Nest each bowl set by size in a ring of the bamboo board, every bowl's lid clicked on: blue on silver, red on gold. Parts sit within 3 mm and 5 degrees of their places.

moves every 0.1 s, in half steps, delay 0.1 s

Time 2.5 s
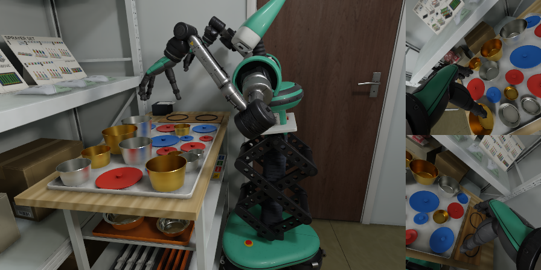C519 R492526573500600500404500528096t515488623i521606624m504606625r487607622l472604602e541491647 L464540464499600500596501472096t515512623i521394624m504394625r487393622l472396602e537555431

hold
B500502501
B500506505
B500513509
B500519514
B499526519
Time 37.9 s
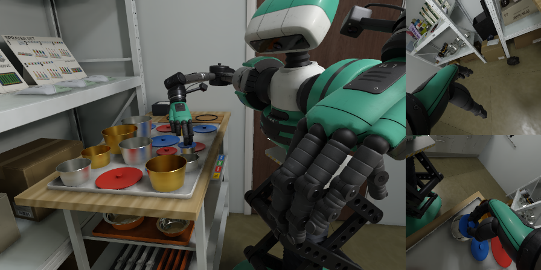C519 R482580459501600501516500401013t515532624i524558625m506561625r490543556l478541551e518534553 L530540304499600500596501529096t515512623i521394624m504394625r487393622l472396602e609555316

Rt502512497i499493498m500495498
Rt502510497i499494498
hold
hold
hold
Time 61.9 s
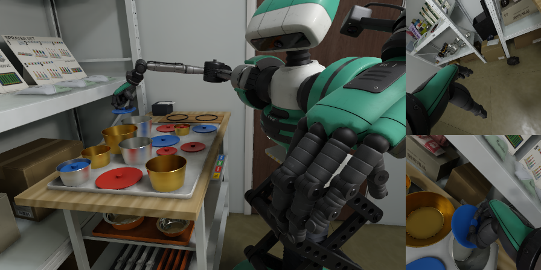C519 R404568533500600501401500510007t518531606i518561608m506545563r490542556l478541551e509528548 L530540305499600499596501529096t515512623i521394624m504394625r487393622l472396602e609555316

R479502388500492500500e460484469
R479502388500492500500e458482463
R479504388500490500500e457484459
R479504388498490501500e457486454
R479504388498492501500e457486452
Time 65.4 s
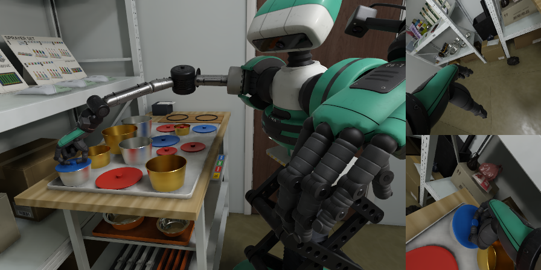C519 R387592443497600499401497484006t514532605i518562606m506545563r490543556l478541551e479532498 L531540305499600500596501529096t515512623i521394624m504394625r487393622l472396602e609555316

R499500503
R500464500
R499430498
R502406499
R507406503500498500500e506460501
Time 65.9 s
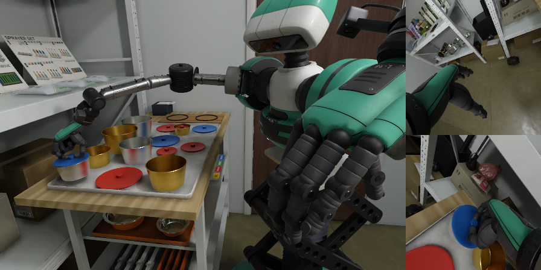C519 R386582443499600500401499484006t516532606i518561608m506545563r490543556l478541551e479528498 L530540305500600500596501529096t515512623i521394624m504394625r487393622l472396602e609555316

R512416507500496500500
R520440518500494500500
R530464530501494497500
R546482546501492497500
R562490555499490498500
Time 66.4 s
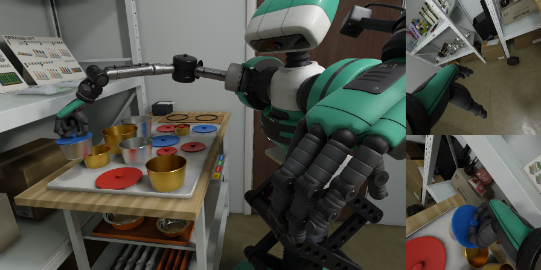C519 R393568449500600501402500479006t516532606i518561608m506545563r490543556l478541551e483521508 L530540304499600500596501529096t515512623i521394624m504394625r487393622l472396602e609555316

R572496563499488498500e540494601
R573498564499488498500e545500598
R573500564499488498500e552508590
R574498566501488497500e555512584
R574498566501488497500e560518580
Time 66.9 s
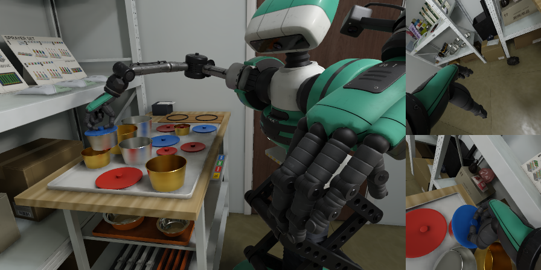C519 R411568465499600500405499470006t516532606i518561608m506545563r490543556l478541551e495522533 L530540304499600500596501529096t515512623i521394624m504394625r487393622l472396602e609555316

R574498566501488497500e562524574
R569500562499488498500t501512494i503486492e564524565
R563500557499490498500
R549498544501492497500
R536498531501494497500
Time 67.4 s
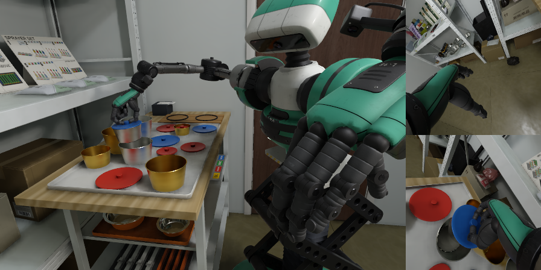C519 R427568480499600500408499462006t516532606i519561608m506545563r490543556l478541551e511528548 L530540305499600500596501529096t515512623i521394624m504394625r487393622l472396602e609555316

R518498516
hold
R502498499
hold
hold
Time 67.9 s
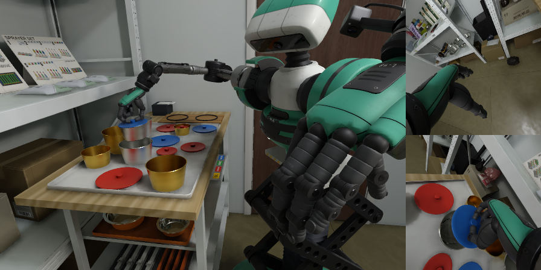C519 R430568482500600500408500460006t516532606i519561608m506545563r490543556l478541551e513529550 L530540304499600500596501529096t515512623i521394624m504394625r487393622l472396602e609555316

R500498500
hold
hold
hold
R499518498
R496540498
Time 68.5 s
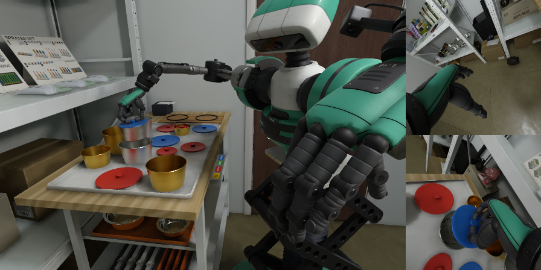C519 R430568482500600500408500460006t516532606i519561608m506545563r490543556l478541551e513529550 L530540305499600500596501529096t515512623i521394624m504394625r487393622l472396602e609555316

R499564498
R500572500
R503570501
R501556502
R501540502t501512495i502485491
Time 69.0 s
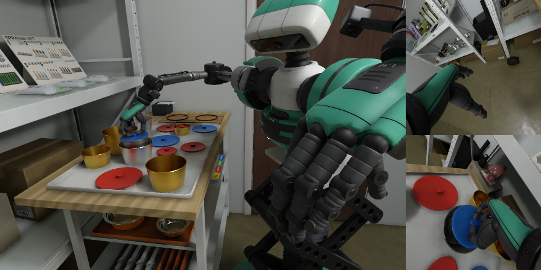C519 R429584481500600500408500460006t516532606i519561608m506545563r490543556l478541551e513533550 L530540305499600500596501529096t515512623i521394624m504394625r487393622l472396602e609555316

R500526500
R500512500
hold
hold
hold
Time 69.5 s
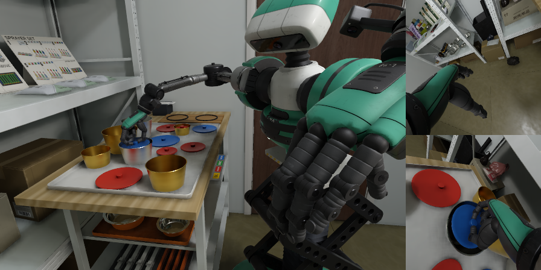C519 R429589482500600500408500460006t514532607i522561608m506545563r490543556l478541551e512533550 L530540304499600500596501529096t515512623i521394624m504394625r487393622l472396602e609555316

hold
hold
hold
R504500499
R506504501t503509496i499488493
R506506501t501503499i499496498
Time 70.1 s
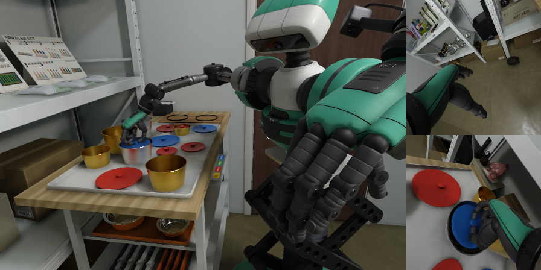C519 R430590482500600500408500460006t514532607i522561608m506545563r490543556l478541551e513533550 L530540304499600500596501529096t515512623i521394624m504394625r487393622l472396602e609555316

R503508501t500499500i501500500
Ri501501500
Rt500498499i501502500
Rt500497500i500503500
R500500500t500494500i500507500m500500502r500499501l500499501
R500488500t502495500i498508501m500499506r500499504l501498503
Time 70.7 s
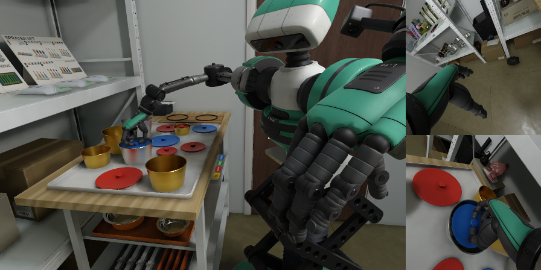C519 R430591482500600500408500460011t514528607i522563608m506545563r490543556l478541551e513534550 L530540304499600500596501529096t515512623i521394624m504394625r487393622l472396602e609555316

R500474500t503498499i496507500l501498505
R500454500i496502500m500500506r500499507
R500442500t501501500i497499500m500500506
R500444500i499498500r500499504l500500502
R500458500
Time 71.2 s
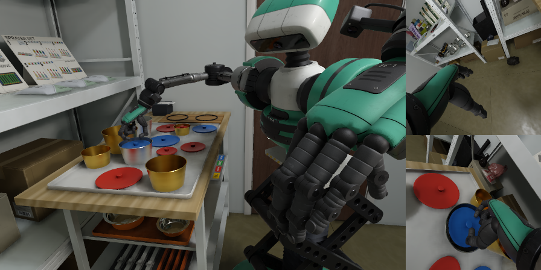C519 R430581482500600500408500460016t517525606i517570608m506544572r490541564l479539556e513532551 L530540304499600500596501529096t515512623i521394624m504394625r487393622l472396602e609555316

R500476500r500500501l500500502
Rr500500501
Rl500500502
Rm500500501
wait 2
R515500519500496500500
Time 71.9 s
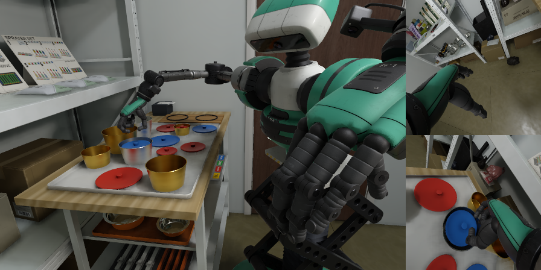C519 R430577482500600500408500460016t517526607i517569608m506544574r490540566l478539560e513532551 L530540304499600500596501529096t515512623i521394624m504394625r487393622l472396602e609555316

R530500540500492500500
R538500552500490500500
R539500553498490501500
R547500562499488498500
R554500572499486498500e580540525
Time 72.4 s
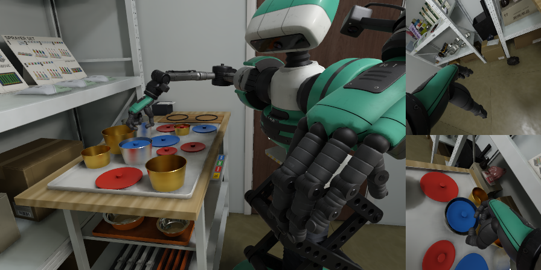C519 R438577492499600500411499454016t517526607i517569608m506544575r490540566l478539560e527537557 L530540305499600500596501529096t515512623i521394624m504394625r487393622l472396602e609555316

R561500582499484498500e590548521
R564504587499482498500e593550516
R565502589499482498500e593542509
R566506590499482498500e585544500
R566504590499482498500e581540495
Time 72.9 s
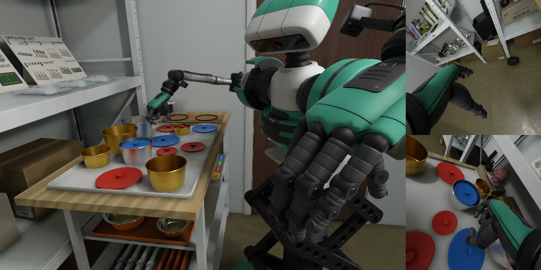C519 R454578514499600500418499442016t517526607i517569608m506544575r490540566l478539560e550549561 L530540305499600500596501529096t515512623i521394624m504394625r487393622l472396602e609555316

R566506590499484498500e573538489
R565508591499484498500e566532487
R565508591500482500500e558526485
R566512590500482500500e548522485
R566514590501482497500e543520485
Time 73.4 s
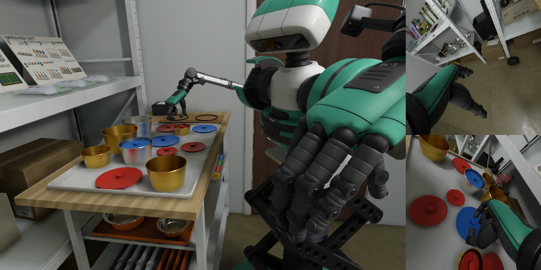C519 R471580537498600499428498431016t517526607i517569608m506544575r490540566l478539560e567557557 L530540305499600500596501529096t515512623i521394624m504394625r487393622l472396602e609555316

R564516590501484497500e533512487
R564518590499484498500e531508489
R565524589499482498500e525506490
R564530587499482498500e517504493
R559540583499484498500e513504494
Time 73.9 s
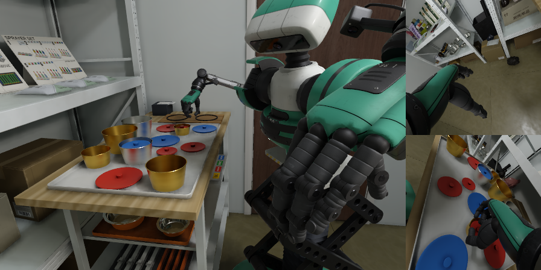C519 R487585559498600499439498421016t517526607i517569608m506544575r490540566l478539560e575560554 L530540304499600500596501529096t515512623i521394624m504394625r487393622l472396602e609555316

R553550575502484499500
R538552552502486499500
R520548530502490499500
R508528512
hold
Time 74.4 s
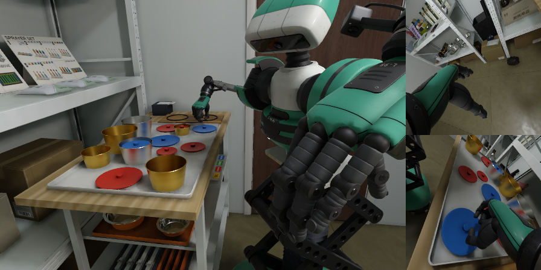C519 R497597573498600499448498415016t517526607i517569608m506544575r490540566l478539560e576561553 L530540305499600500596501529096t515512623i521394624m504394625r487393622l472396602e609555316

hold
hold
hold
R498518501
R497536499t501503500i500497500
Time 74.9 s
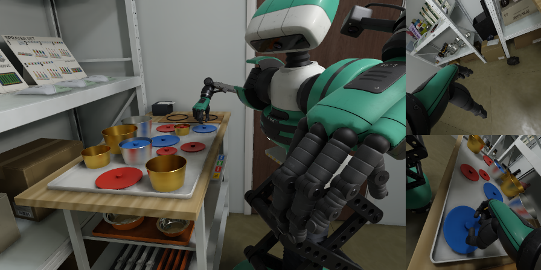C519 R497599573499600499448499415016t517526607i517569608m506544575r490540566l478539560e576561553 L530540304499600500596501529096t515512623i521394624m504394625r487393622l472396602e609555316

R500542500t501505500i500495500
R500532500i501495500
R500518500i500495500
Rt500497500i501495500
Rt500498499i500499499
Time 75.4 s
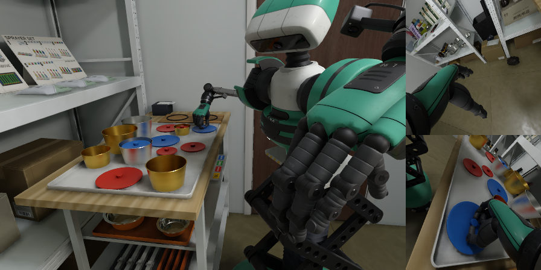C519 R497605573499600499448499415009t517529607i518562608m506544575r490540566l478539560e576562553 L530540304499600500596501529096t515512623i521394624m504394625r487393622l472396602e609555316

Rt500503498i500497498m500500498r500500498l501500498
Rt500507497i500496497m500500497r500500497
R501496502t500507498i501495498m500500497r500500497l501501497
R500476500t500507498i501493498m500500497r500500497
R500450500t501505498i501494498m500500497r500500497l501500498e496492505
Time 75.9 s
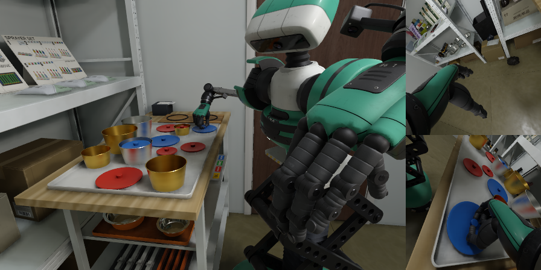C519 R497604573499600499448499415007t517531606i518561607m507544571r490540563l479540556e577562553 L530540305499600500596501529096t515512623i521394624m504394625r487393622l472396602e609555316

R500422500t501502499i501496499m500500497r500500497l500500498
R501408497m500500497r500500497l500500498e499464513
R491412487499502498500t499501499m500500497l500500498e499460513
R480428475499506498500t499502499m500500497r500501498l500501498e495470511
R462446448500512500500t499503499i500494498m500500497
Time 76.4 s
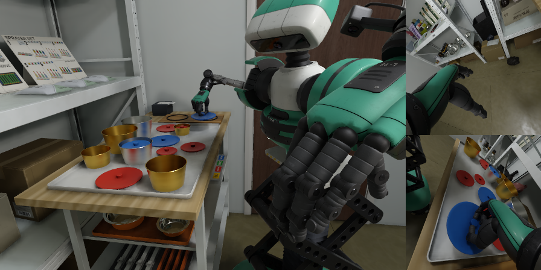C519 R496584571499600499446498416007t518531606i518562608m507544566r490540559l479540553e576555555 L530540305499600499596501529096t515512623i521394624m504394625r487393622l472396602e609555316

R445462426500516500500t500501499i500496498m500501498l500501499
R436474413500516500500r499501499
R435482411500518500500t500502499i501495498
R434488410500518500500t500503498i501494497r500501499e472496509
R433492408500518500500t500504498i501493497m500500499r500501499l500501499e466494511
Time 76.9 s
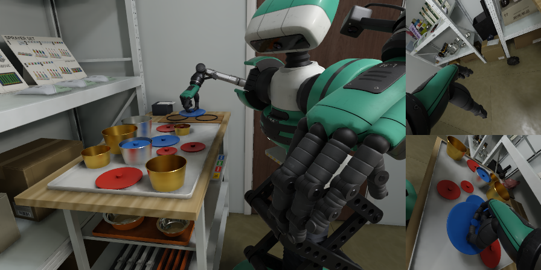C519 R480577550499600499435499424007t518531606i518562608m507545564r490542557l478541552e572553557 L530540304499600499596501529096t515512623i521394624m504394625r487393622l472396602e609555316

R431492406499518503500t500505498e462490511
R433494408499518503500i502492496r500501499e457484512
R433494408501518502500t500506497e446480513
R433496408501518502500e437478511
R433498408501518502500i501492496
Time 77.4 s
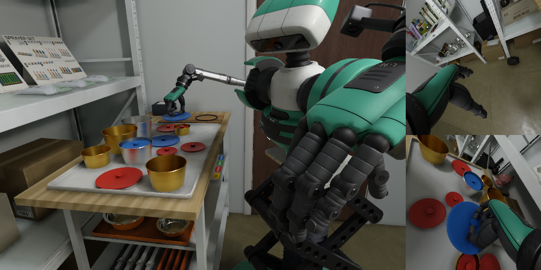C519 R463575526499600500424499435007t518531606i519561608m507545563r490543556l478542551e558548560 L530540305499600500596501529096t515512623i521394624m504394625r487393622l472396602e609555316

R431498409499518503500
R433500408501518502500
R433500408501518502500
R431500406501518502500
R431500409499518503500
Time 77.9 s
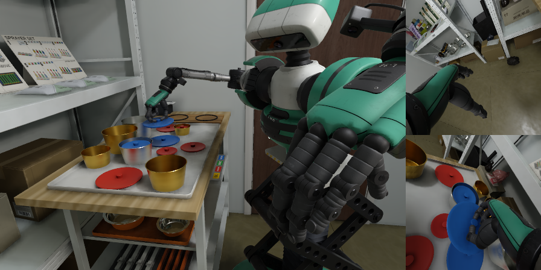C519 R445575503499600500415499447007t518532606i518561608m507545563r490543556l478542551e536539560 L530540305499600499596501529096t515512623i521394624m504394625r487393622l472396602e609555316

R431500409499518503500
R433498412501518502500
R446500428501516502500
R460500448502512503500
R478500474
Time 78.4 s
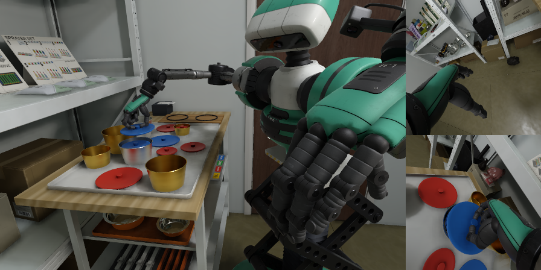C519 R431575483499600500409499459007t518532606i518561608m507545563r490543556l478542551e515533552 L530540304499600499596501529096t515512623i521394624m504394625r487393622l472396602e609555316

R492498491499502503500t500504498i501493497
Rt500501499i501495498
Ri501496498
Rm500500501r500500501l501499501
Ri500496498m500500502
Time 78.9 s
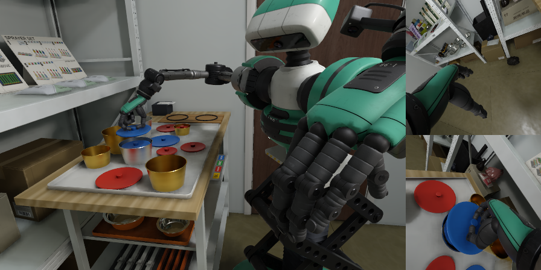C519 R430575481498600499408498460007t518531606i519562608m507545563r490543557l478542551e514533551 L530540305499600500596501529096t515512623i521394624m504394625r487393622l472396602e609555316

hold
hold
R501514502t499503499i501493497
R501528502t500506497i502491495
R501542502m500500499r500500499l500500499
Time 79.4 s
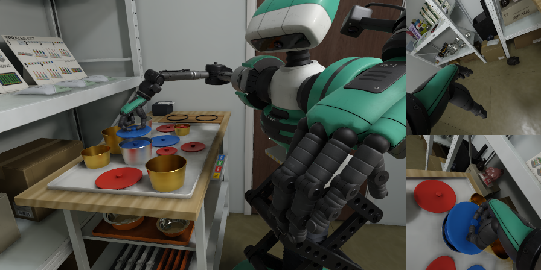C519 R430578482498600499408498460007t518531606i518561608m507545565r490543557l479541552e514533551 L530540304499600500596501529096t515512623i521394624m504394625r487393622l472396602e609555316

R500546500t501508497i502490496m500500498
R500540500
R500530500
R500524500
R500524500
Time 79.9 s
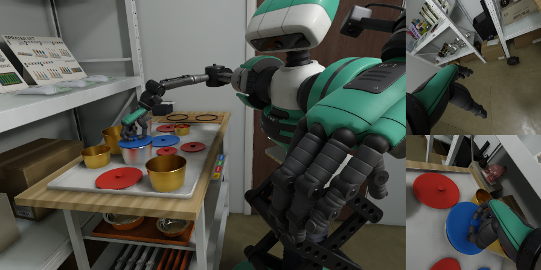C519 R430587482498600499409498460007t518531607i519561608m507545563r490543556l478541551e514535551 L530540304499600500596501529096t515512623i521394624m504394625r487393622l472396602e609555316

R501526502
R501534502t500510496i501489495l500501500
R501534502t501512494i502487494
Rt502513494i503486493
Rt502515493i503484492
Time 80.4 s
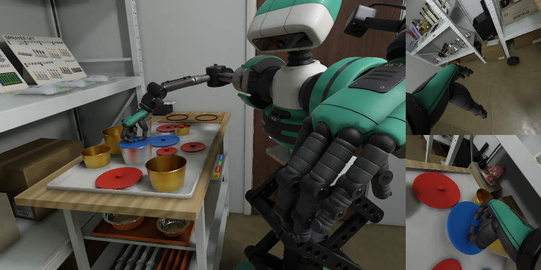C519 R430587482496600498408496460007t518531606i519561607m507545563r490543556l478542551e514535551 L531540304499600500596501529096t515512623i521394624m504394625r487393622l472396602e609555316

Rt501517492i502482491
R502524499i501482491
R502490499t500518492
R500452500i501482490
R498420501
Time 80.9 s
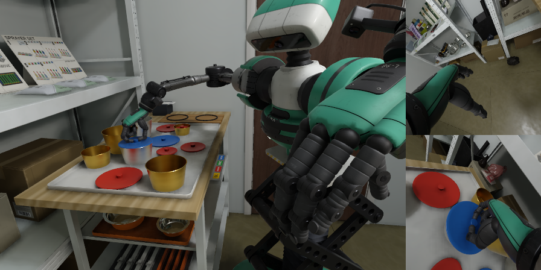C519 R430585482499600499408498460006t518532607i520561609m507545563r490543556l478542551e514535551 L530540304500600500596501529096t515512623i521394624m504394625r487393622l472396602e609555316

R500404500
R504400499
R502396499
R498396504500506500500e489474491 Le499500498
R495402511502512499500e489472491
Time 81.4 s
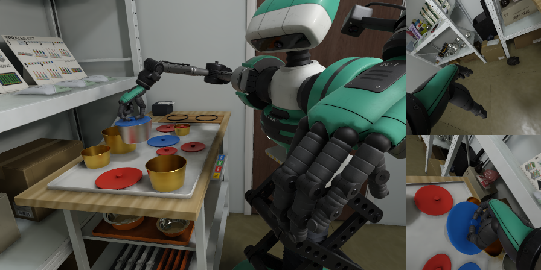C519 R430561482498600499408498461006t517532607i519561609m507545563r490543556l478542551e513530550 L530540305499600499596501529096t515512623i521394624m504394625r487393622l472396602e609554316

R494416523502512499500
R493436536500512500500
R489464558500512500500
R485482573500514500500
R479494587500516500500
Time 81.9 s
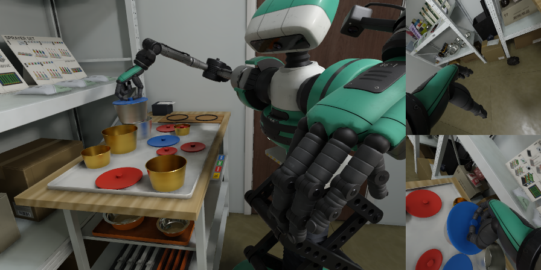C519 R427547494498600500404498472006t517532607i519561609m507545563r490543556l478542551e514528551 L530540304499600500596501529096t515512623i521394624m504394625r487393622l472396602e609555316

R478498592500516500500
R479500597500516500500
R480500596500518500500
R479500597501518502500
R479502597503518501500
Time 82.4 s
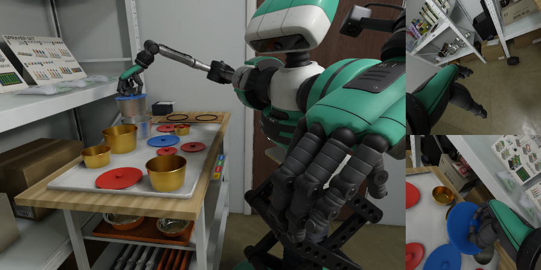C519 R422548518498600499401498487006t517532607i519561609m507545563r490543556l478542551e519531554 L530540305499600500596501529096t515512623i521394624m504394625r487393622l472396602e609555316

R479506597502516499500
R479508597500516500500
R479512597501518502500
R479514594501518502500
R481522586501516502500
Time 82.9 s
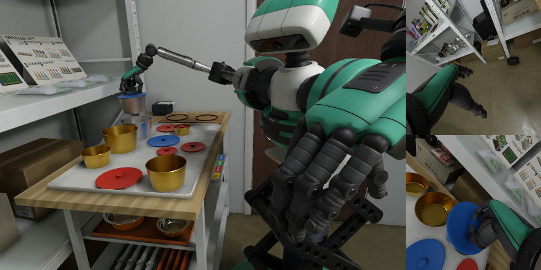C519 R416551543498600500400498502006t517532607i519561609m507545563r490543556l478542551e519532554 L530540305499600499596501529096t515512623i521394624m504394625r487393622l472396602e609555316

R483530575500514500500
R489534551500512500500
R494530526501508502500
R498516508
R501502502501502502500
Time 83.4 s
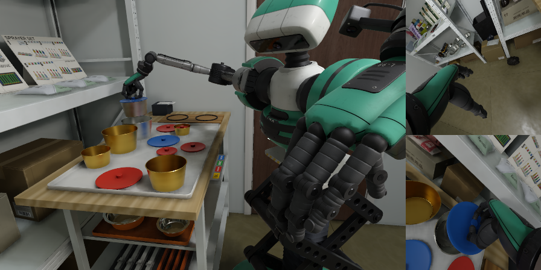C519 R413559555498600500401498510006t517532607i519561609m507545563r490543556l478542551e520533554 L530540305499600499596501529096t515512623i521394624m504394625r487393622l472396602e609555316

hold
hold
hold
hold
Rt503518490i503482488r499501499
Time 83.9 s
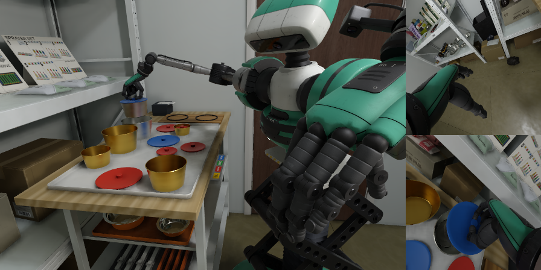C519 R413559555498600500401498511006t517532607i519561609m507545563r490543556l478542551e520533554 L530540305499600499596501529096t515512623i521394624m504394625r487393622l472396602e609555316

R502494496
hold
hold
hold
hold
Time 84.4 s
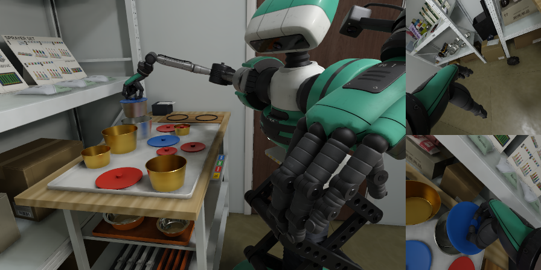C519 R413559555498600500401498511006t518531607i518561608m507545563r489543556l478542551e520533554 L530540305499600499596501529096t515512623i521394624m504394625r487393622l472396602e609555316

hold
hold
hold
hold
R500512500
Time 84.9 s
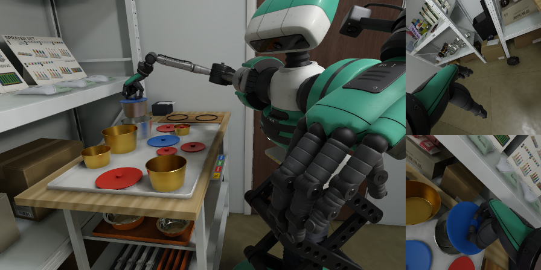C519 R413559555498600500401498511006t518531607i518561608m507545563r489543556l478542551e520533554 L530540305499600499596501529096t515512623i521394624m504394625r487393622l472396602e609555316

R500532500
R501558502
R503572501
R503576501
R500566500500500500500
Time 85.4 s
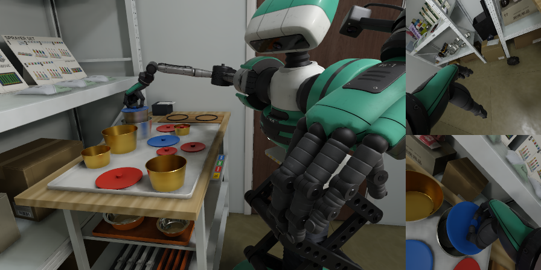C519 R413574555498600500401498511006t518531607i518561608m507545563r489543556l478542551e522536555 L530540305499600499596501529096t515512623i521394624m504394625r487393622l472396602e609555316

R502554499
R502542499
R502530499
R502520499
R502508499
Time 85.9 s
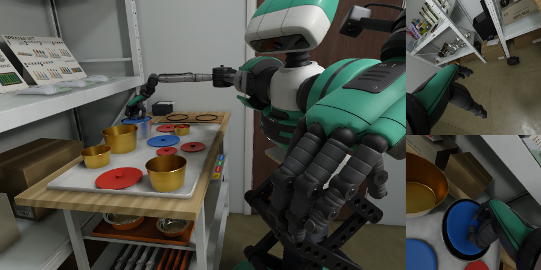C519 R413585555498600501401498511006t518531607i518561608m507545563r489543556l478542551e522537556 L530540305499600499596501529096t515512623i521394624m504394625r487393622l472396602e609555316

Rt501518490i504481487
hold
hold
hold
hold
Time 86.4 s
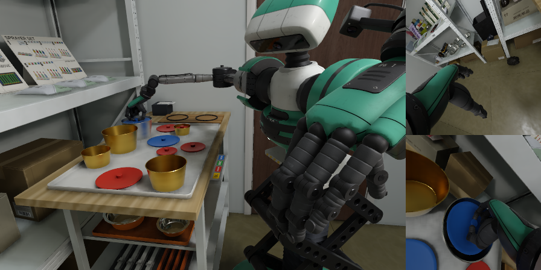C519 R413586555498600501401498511006t518531607i519561609m507545563r489543556l478542551e523537556 L530540305499600499596501529096t515512623i521394624m504394625r487393622l472396602e609555316

hold
R503498501
hold
hold
R502500499t501514493i502485491
R502504499t500505498i500494497
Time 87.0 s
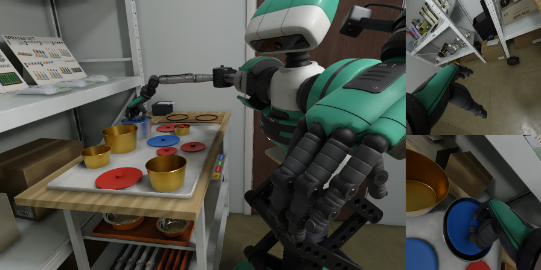C519 R413586555498600501401498511006t518531607i521561609m507545563r489543556l478542551e523537556 L530540305499600499596501529096t515512623i521394624m504394625r487393622l472396602e609555316

R502506499t500499500i499500500
R501506502t501498500i497501500
Rt501498500i499502500
Rt501497500i499503500
R501502502t501494500i499507500m500500502r500499501l500499501
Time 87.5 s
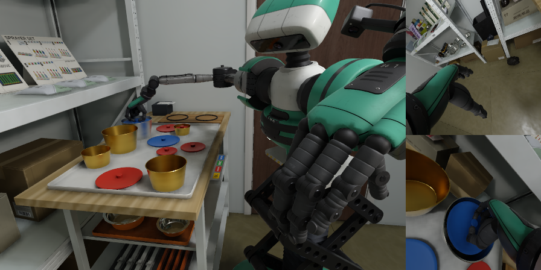C519 R413586555497600500401497511010t517529607i519563608m507545563r489543556l478542551e523537556 L530540304499600500596501529096t515512623i521394624m504394625r487393622l472396602e609555316

R501492502t500493501i498508500m500499506r500500503l500500503
R500476500t500495500i498507500m500500506r500499504l500499504
R500454500t500500499i499502500m500500506r501497505l501498506
R502440499t500503499i500499500m500500505r500498505l501498504
R502444499i500498500m500499504r500499504
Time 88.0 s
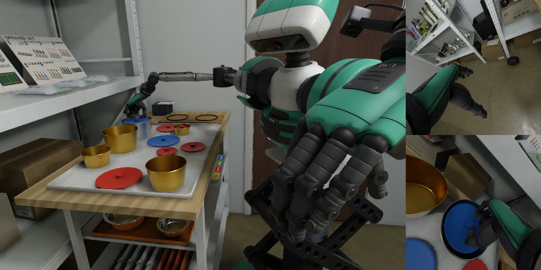C519 R413579555498600500401498511018t518524606i517570608m507544571r490540562l478540557e523536556 L530540305499600500596501529096t515512623i521394624m504394625r487393622l472396602e609555316

R500460500i500498500l500500501
R500478500r500500502l500500501
Rm500500501r500500502
R500498500l501500501
hold
